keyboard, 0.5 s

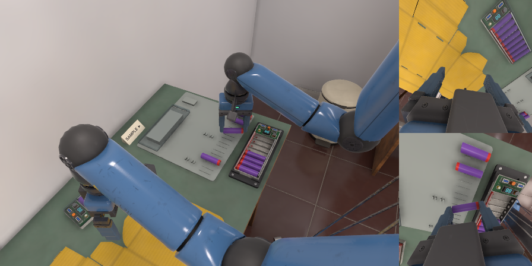R 88 650 616, 0 100 1, 100 0 -3, 63. L -195 569 289, 0 100 -1, 2 1 100, 94. Camera 717, -2 74 67, 100 3 0

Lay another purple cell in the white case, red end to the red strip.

R> d25 s22 q52 x6
